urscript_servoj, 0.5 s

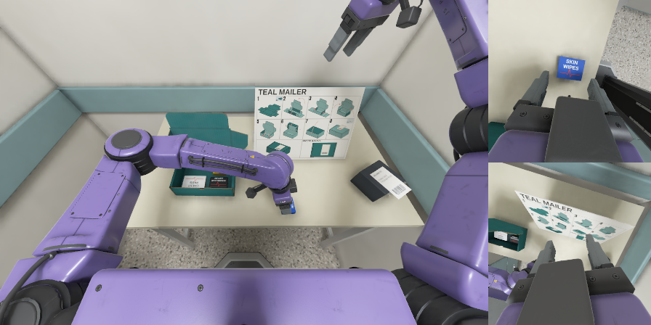R joints 119 34 93 54 -34 -127 43, 627 -262 418, 28 14 -95, 45 -89 0, 62. L joints 89 8 82 106 -75 -77 34, 343 -141 68, 1 -31 -95, -100 -4 1, 78. Torso joints 704. Base. Head 0 55. Camera 122 0 609, 57 0 -82, 0 -100 0
servoj([2.0832, 0.5850, 1.6205, 0.9469, -0.5968, -2.2174, 0.7475]) # right
rq_move(88) # right
servoj([1.5494, 0.1342, 1.4388, 1.8478, -1.3085, -1.3415, 0.5850]) # left
rq_move(44) # left
set_torso([0.704])
set_base([0.000, 0.000, 0.0000])
set_head([-0.0007, 0.9608])

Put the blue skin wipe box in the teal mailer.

servoj([2.0794, 0.5901, 1.6207, 0.9570, -0.6011, -2.2111, 0.7477]) # right
servoj([1.4536, 0.0526, 1.3733, 1.7502, -1.4382, -1.2875, 0.5857]) # left
set_torso([0.706])
